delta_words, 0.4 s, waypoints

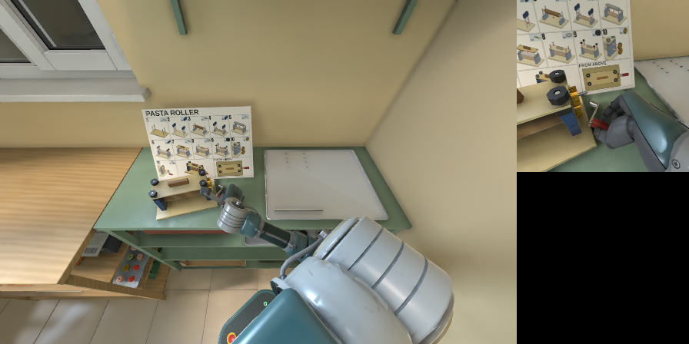R -147 597 364, -56 79 26, 42 0 91, 3, tips 15 34 124, 15 61 125, 7 44 68, -10 40 60, -21 39 54. Base. Head -39 50. Camera 619, 0 77 64, 100 0 0

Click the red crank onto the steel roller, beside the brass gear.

R up 3 tipaway 0 close 3t502519493i503481493m500501494r499502496l500502497 B500500500
